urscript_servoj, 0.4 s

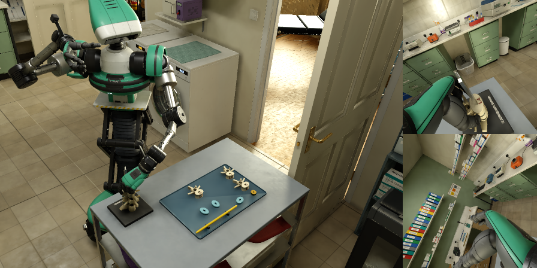R joints 92 32 -50 106 -128 57 -38, 512 45 701, 27 96 10, 94 -24 -24, 96, tips 15 -12 123, 21 106 124, 4 106 125, -13 107 122, -28 104 102. L joints 46 21 -23 62 65 -77 -31, 583 158 128, -21 -21 -96, -72 70 0, 33, tips 15 -13 124, 15 -77 126, 6 -45 63, -10 -43 55, -22 -42 51. Torso joints 343. Base. Camera 1693 485 1190, -83 -2 -56, -5 100 5
servoj([1.6070, 0.5573, -0.8666, 1.8570, -2.2333, 0.9873, -0.6551]) # right
rq_move(0) # right
set_thumb([0.015, -0.012, 0.123]) # right
set_index([0.021, 0.106, 0.124]) # right
set_middle([0.004, 0.106, 0.125]) # right
set_ring([-0.013, 0.107, 0.122]) # right
set_little([-0.028, 0.104, 0.102]) # right
servoj([0.8008, 0.3672, -0.3934, 1.0782, 1.1281, -1.3414, -0.5468]) # left
rq_move(167) # left
set_thumb([0.015, -0.013, 0.124]) # left
set_index([0.015, -0.077, 0.126]) # left
set_middle([0.006, -0.045, 0.063]) # left
set_ring([-0.010, -0.043, 0.055]) # left
set_little([-0.022, -0.042, 0.051]) # left
set_torso([0.343])
set_base([0.000, 0.000, 0.0000])

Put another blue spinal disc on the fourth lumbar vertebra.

servoj([1.6078, 0.5564, -0.8669, 1.8580, -2.2343, 0.9885, -0.6538]) # right
servoj([0.9212, 0.3918, -0.3603, 0.9604, 1.1349, -1.3836, -0.5406]) # left
rq_move(144) # left
set_thumb([0.015, -0.008, 0.125]) # left
set_index([0.015, -0.086, 0.126]) # left
set_middle([0.006, -0.044, 0.072]) # left
set_ring([-0.010, -0.041, 0.061]) # left
set_little([-0.022, -0.040, 0.056]) # left
set_base([0.000, 0.000, -0.0003])
